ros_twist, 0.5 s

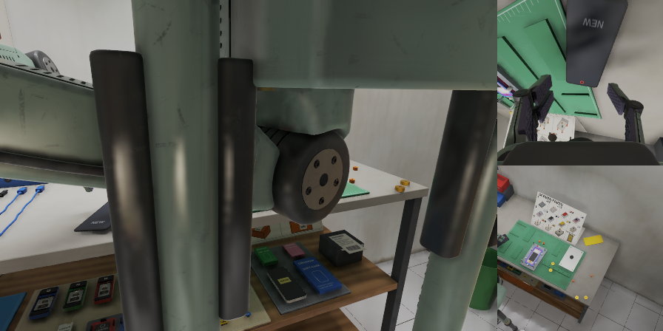R 592 252 76, 30 -34 -89, 29 92 -25, 84. Base. Camera -58 154 284, 90 -33 -28, -34 -94 1

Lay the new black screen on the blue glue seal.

twist: {linear: {x: -0.039, y: 0.007, z: -0.090}, angular: {x: 0.13, y: -0.06, z: -0.19}}
gripper: {position: 0.084}
cmd_vel: {linear: {x: 0.000, y: 0.000}, angular: {z: 0.000}}
